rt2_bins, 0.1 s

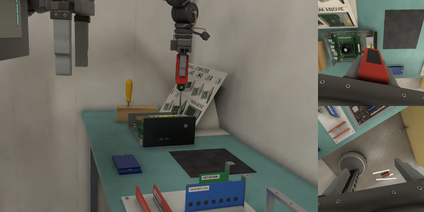R 425 -468 361, 0 0 -100, 0 -100 0, 110. L 663 221 276, 0 -1 -100, 1 -100 1, 42. Base. Camera 539 -981 411, 4 98 -21, 100 -3 4

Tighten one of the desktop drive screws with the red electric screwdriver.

0 128 128 128 128 128 128 0 128 128 125 128 128 128 181 128 128 128
